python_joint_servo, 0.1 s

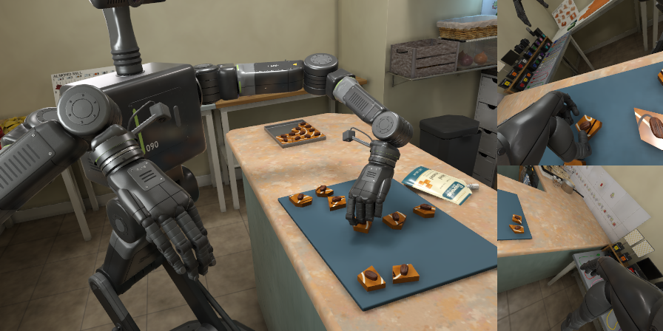R joints 67 64 -40 130 -113 98 -127, 402 -268 1132, 0 0 -100, 100 0 0, 96, tips 15 -12 123, 21 106 124, 4 106 125, -13 107 122, -28 104 102. L joints 90 42 -107 76 132 -61 -78, 498 187 943, 0 0 -100, 10 99 0, 18, tips 17 -24 106, 17 -70 108, 6 -44 74, -10 -40 66, -22 -39 59. Torso joints 350. Base. Camera 781 -538 1458, -58 69 -42, 79 60 -10
right.servo_j([1.162, 1.114, -0.697, 2.262, -1.965, 1.715, -2.215])
right.gripper.move(0.096)
right.move_thumb(0.015, -0.012, 0.123)
right.move_index(0.021, 0.106, 0.124)
right.move_middle(0.004, 0.106, 0.125)
right.move_ring(-0.013, 0.107, 0.122)
right.move_little(-0.028, 0.104, 0.102)
left.servo_j([1.574, 0.740, -1.863, 1.325, 2.297, -1.056, -1.363])
left.gripper.move(0.018)
left.move_thumb(0.017, -0.024, 0.106)
left.move_index(0.017, -0.070, 0.108)
left.move_middle(0.006, -0.044, 0.074)
left.move_ring(-0.010, -0.040, 0.066)
left.move_little(-0.022, -0.039, 0.059)
torso.move(0.350)
base.move(0.000, 0.000, 0.000)

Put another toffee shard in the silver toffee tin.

right.servo_j([1.160, 1.114, -0.697, 2.263, -1.966, 1.715, -2.215])
left.servo_j([1.571, 0.745, -1.859, 1.322, 2.301, -1.066, -1.373])
left.move_thumb(0.017, -0.023, 0.106)
left.move_middle(0.006, -0.044, 0.073)
left.move_ring(-0.010, -0.040, 0.065)
left.move_little(-0.021, -0.039, 0.059)
